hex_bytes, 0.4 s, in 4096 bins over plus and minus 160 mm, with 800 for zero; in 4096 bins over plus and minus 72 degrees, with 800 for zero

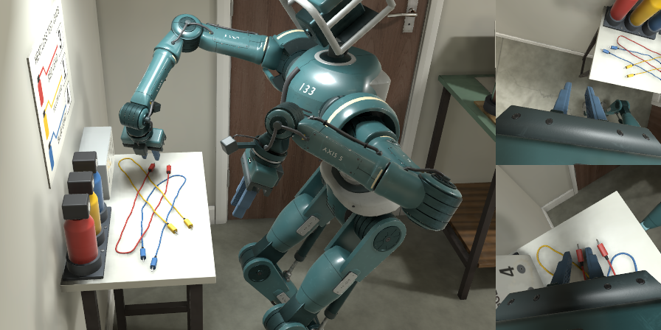R -248 913 1482, 9 86 50, 98 0 -18, 27. L 6 719 980, -39 92 -5, -11 0 99, 27. Base. Camera 966, 2 53 84, 100 -3 0

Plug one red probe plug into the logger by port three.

77F80A8C0800800800C93800800800800800800C0D800800800
